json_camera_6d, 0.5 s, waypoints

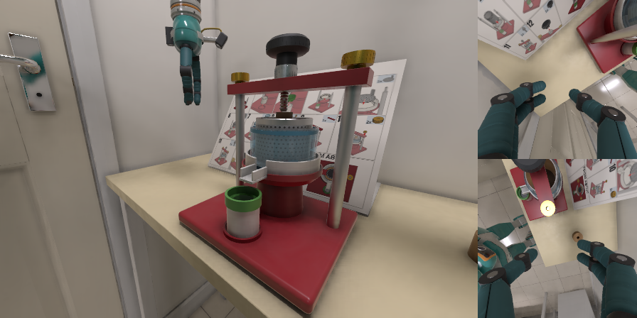R 180 -171 135, 0 97 25, 82 -14 56, 61, tips 0 -40 145, 12 39 146, -12 39 147. L -107 -139 409, -1 97 25, 13 25 -96, 35, tips 0 27 146, 12 -26 147, -12 -26 147. Base. Head 34 15. Camera 173, 0 -97 -26
{"right": {"position": [0.180, -0.171, 0.135], "rotation": [-0.574, -0.207, 0.792, 0.819, -0.145, 0.556], "gripper": 0.061, "thumb": [0.000, -0.040, 0.145], "index": [0.012, 0.039, 0.146], "middle": [-0.012, 0.039, 0.147]}, "left": {"position": [-0.107, -0.139, 0.409], "rotation": [0.992, -0.024, 0.124, 0.126, 0.247, -0.961], "gripper": 0.035, "thumb": [0.000, 0.027, 0.146], "index": [0.012, -0.026, 0.147], "middle": [-0.012, -0.026, 0.147]}, "base": [0.000, 0.000, 0.000], "head": [0.600, 0.262]}

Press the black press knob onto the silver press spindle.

{"done": true}
